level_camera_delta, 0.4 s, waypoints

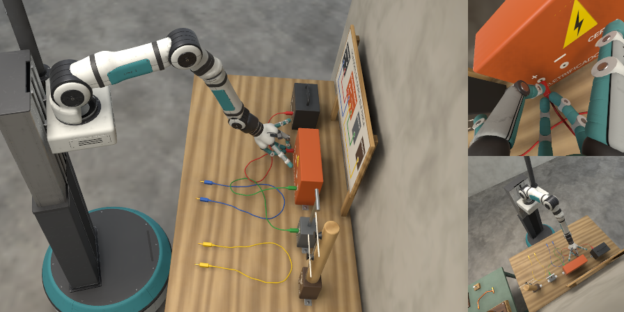R 273 1527 1237, 76 65 -3, -65 76 2, 11, tips 0 -15 147, 112 -37 130, 9 9 145, -9 9 145, -113 -37 129. Base. Camera 1600, 4 79 61, 100 -5 0

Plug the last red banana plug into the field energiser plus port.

R502499499500500499508t500497500i500500500m501506500r499505499l500500500 B500500500
